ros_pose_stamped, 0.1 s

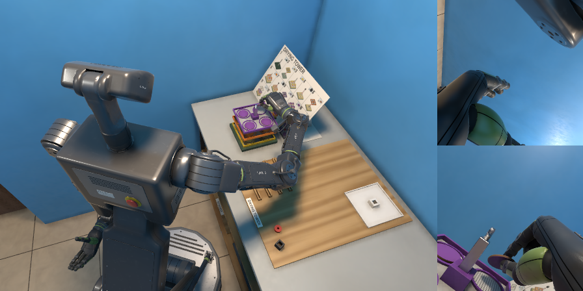R 634 -284 966, 50 58 -65, 43 49 76, 0, tips 15 41 124, 17 54 125, 6 44 63, -10 42 56, -22 41 51. L -144 284 701, -64 16 75, 77 15 62, 96, tips 15 12 123, 21 -106 124, 4 -106 125, -13 -107 122, -28 -104 102. Base. Camera -364 -386 1854, 61 19 -77, 29 -96 -1
right_pose: {position: {x: 0.6338, y: -0.2842, z: 0.9659}, orientation: {x: 0.318, y: 0.850, z: 0.395, w: 0.145}}
right_gripper: {position: 0.0000}
right_thumb: {thumb_x: 0.0155, thumb_y: 0.0413, thumb_z: 0.1240}
right_index: {index_x: 0.0169, index_y: 0.0544, index_z: 0.1254}
right_middle: {middle_x: 0.0064, middle_y: 0.0445, middle_z: 0.0632}
right_ring: {ring_x: -0.0103, ring_y: 0.0420, ring_z: 0.0561}
right_little: {little_x: -0.0217, little_y: 0.0412, little_z: 0.0511}
left_pose: {position: {x: -0.1437, y: 0.2840, z: 0.7009}, orientation: {x: 0.168, y: -0.310, z: -0.630, w: 0.692}}
left_gripper: {position: 0.0960}
left_thumb: {thumb_x: 0.0151, thumb_y: 0.0120, thumb_z: 0.1231}
left_index: {index_x: 0.0211, index_y: -0.1057, index_z: 0.1242}
left_middle: {middle_x: 0.0040, middle_y: -0.1062, middle_z: 0.1253}
left_ring: {ring_x: -0.0125, ring_y: -0.1069, ring_z: 0.1215}
left_little: {little_x: -0.0281, little_y: -0.1044, little_z: 0.1022}
base: {forward: 0.0000, left: 0.0000, turn_left: 0.000}

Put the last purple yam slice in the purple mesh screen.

right_pose: {position: {x: 0.6332, y: -0.2845, z: 0.9656}, orientation: {x: 0.318, y: 0.850, z: 0.394, w: 0.146}}
right_thumb: {thumb_x: 0.0171, thumb_y: 0.0516, thumb_z: 0.1202}
right_index: {index_x: 0.0184, index_y: 0.0433, index_z: 0.1212}
right_middle: {middle_x: 0.0064, middle_y: 0.0445, middle_z: 0.0631}
right_ring: {ring_x: -0.0100, ring_y: 0.0418, ring_z: 0.0564}
right_little: {little_x: -0.0210, little_y: 0.0404, little_z: 0.0518}
left_pose: {position: {x: -0.1438, y: 0.2841, z: 0.7008}, orientation: {x: 0.168, y: -0.310, z: -0.630, w: 0.692}}
